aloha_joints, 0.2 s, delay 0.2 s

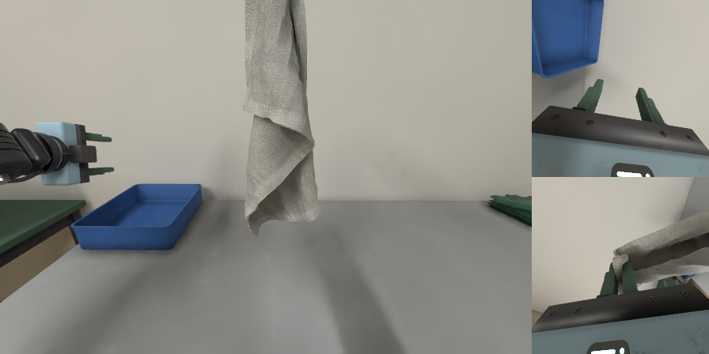R joints 158 13 -54 72 57 -81 129, 586 -37 625, 92 33 -20, -19 -7 -98, 8. L joints 153 62 -104 99 -132 44 -31, 704 372 329, 97 0 -25, 25 0 97, 59. Torso joints 302. Base. Head 0 20. Camera 239 -2 444, 94 0 -34, 0 -100 0
[2.672, 1.075, -1.813, 1.727, -2.298, 0.770, -0.547, 0.54, 2.751, 0.223, -0.947, 1.259, 0.993, -1.414, 2.247, 0.08, 0.302, 0.000, 0.000, 0.000, -0.001, 0.352]

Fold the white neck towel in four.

[2.672, 1.075, -1.813, 1.728, -2.297, 0.770, -0.547, 0.54, 2.750, 0.224, -0.946, 1.261, 0.992, -1.414, 2.251, 0.04, 0.302, 0.000, 0.000, 0.000, 0.000, 0.353]
